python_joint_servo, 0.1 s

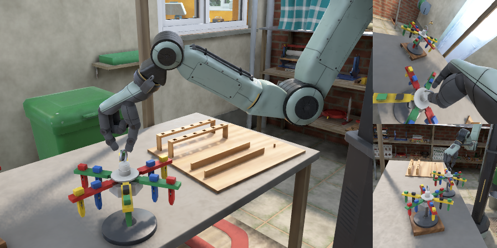R joints -91 19 101 -15 -86 21, 103 605 249, 1 -1 -100, 40 92 0, 7, tips 20 38 149, 21 75 150, 8 53 89, -13 48 80. Torso joints 818. Base. Camera -681 539 582, 93 -11 -34, -13 -99 -2
arm.servo_j([-1.591, 0.339, 1.754, -0.261, -1.501, 0.366])
arm.gripper.move(0.007)
arm.move_thumb(0.020, 0.038, 0.149)
arm.move_index(0.021, 0.075, 0.150)
arm.move_middle(0.008, 0.053, 0.089)
arm.move_ring(-0.013, 0.048, 0.080)
torso.move(0.818)
base.move(0.000, 0.000, 0.000)

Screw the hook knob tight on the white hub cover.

arm.servo_j([-1.511, 0.326, 1.772, -0.030, -1.451, 0.039])
arm.move_ring(-0.013, 0.049, 0.080)
